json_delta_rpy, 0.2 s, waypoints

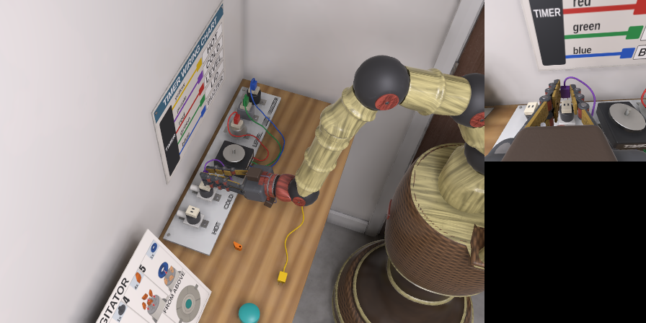R 727 133 127, 96 -9 -25, -10 -100 -1, 21. Camera 416 908 1385, 15 -55 -82, -96 -27 0

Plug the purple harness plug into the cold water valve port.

{"arm": {"position": {"x": -1.2, "y": 0.1, "z": -13.4}, "rotation": {"roll": -0.6, "pitch": 0.0, "yaw": 0.0}, "grip": 0.00}}
